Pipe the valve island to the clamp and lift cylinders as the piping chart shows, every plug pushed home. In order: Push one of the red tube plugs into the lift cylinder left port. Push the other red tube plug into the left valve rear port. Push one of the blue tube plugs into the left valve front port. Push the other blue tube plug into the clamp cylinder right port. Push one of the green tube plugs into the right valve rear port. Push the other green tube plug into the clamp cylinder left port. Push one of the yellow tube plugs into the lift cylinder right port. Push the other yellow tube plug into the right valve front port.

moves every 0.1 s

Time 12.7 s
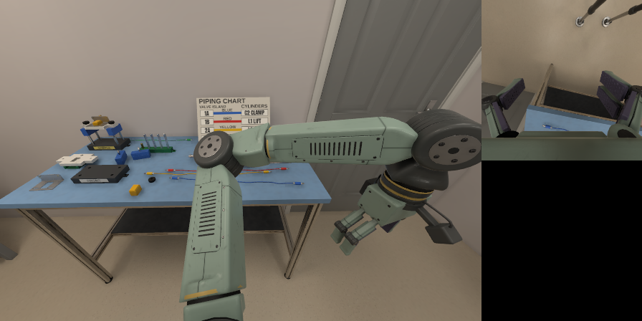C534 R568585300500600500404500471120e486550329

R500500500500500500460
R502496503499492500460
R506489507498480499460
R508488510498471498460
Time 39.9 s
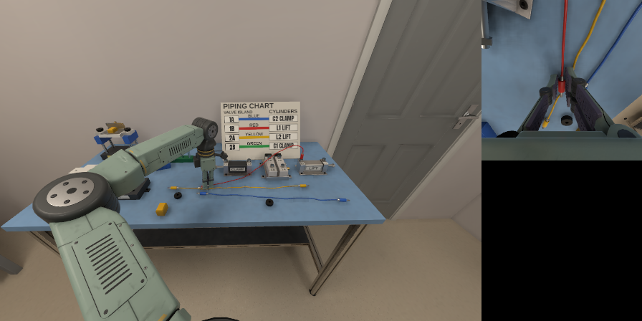C534 R462615376492600496539499408012e425558299

hold
hold
hold
R499502501
hold
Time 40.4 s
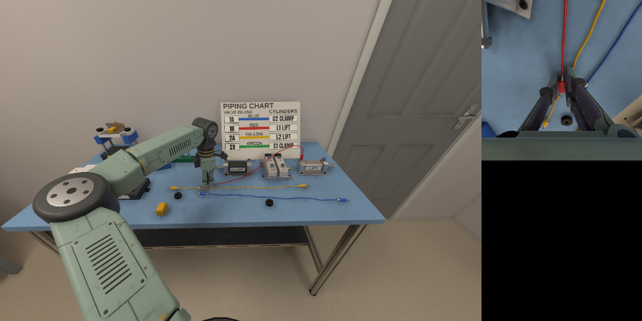C534 R462615377492600496539499408011e425558299

hold
hold
R502480499501506490500
R504458497503513479500
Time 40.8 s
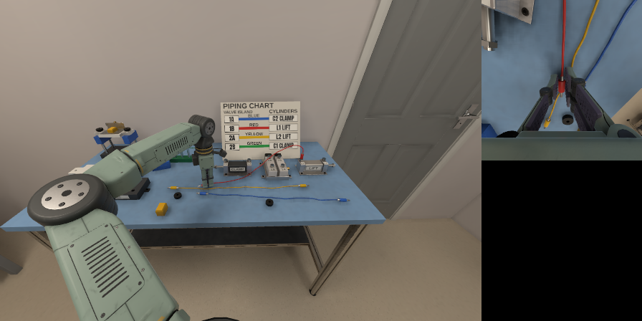C534 R463610376501600497533497406011e424558297

R504449495504516472500
R505455496505515471500
R509458498506514469500
R514459498507512469500
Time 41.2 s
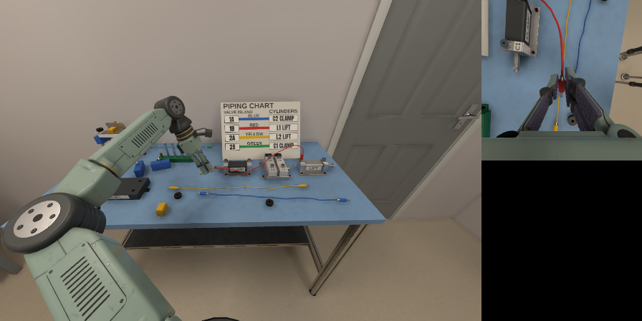C534 R466591375542591501511496401011e419563291

R522459499509509469500
R529461500510507469500
R538462502510504468500
R545462505510500467500
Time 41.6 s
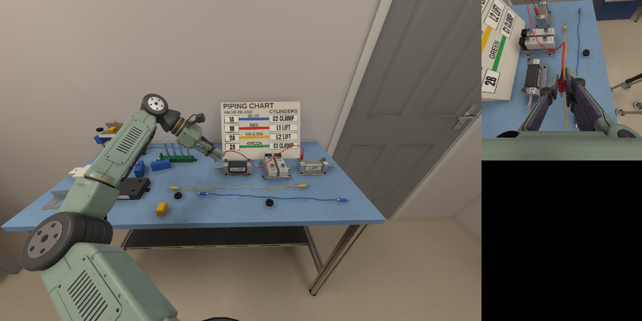C534 R479575375577564508504508400011e417575291

R552463509511496468500
R556466513511492469500
R556471520509489472500
R555476529507485474500e510533508
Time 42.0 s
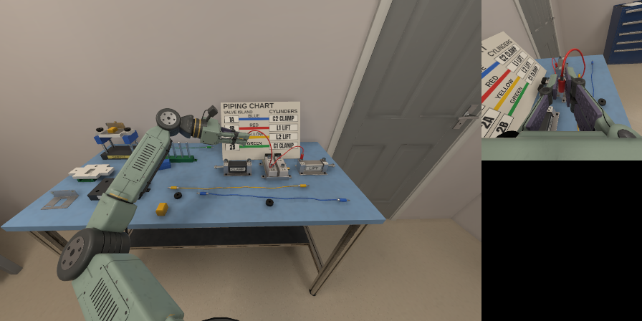C534 R502562383593526525522517404011e419591293

R549485538505483479500
R545495544503481483500
R540509544501480486500
R533523538498479490500
